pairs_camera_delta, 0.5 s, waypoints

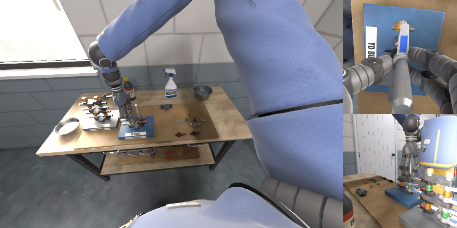R -269 3 694, 0 70 71, -13 -71 70, 16, tips 0 -20 176, 15 19 177, -15 18 177. Base. Head -15 45. Camera 656, 0 -70 -72

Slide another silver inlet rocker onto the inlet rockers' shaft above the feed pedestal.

position x=+0 y=+0 z=+1 rotation rx=+0.1 ry=-0.1 rz=+0.1 grip=+10 thumb thumb_x=+0 thumb_y=-5 thumb_z=+0 index index_x=+0 index_y=+4 index_z=+0 middle middle_x=+0 middle_y=+4 middle_z=+0 | base forward=+0 left=+0 turn_left=+0.0
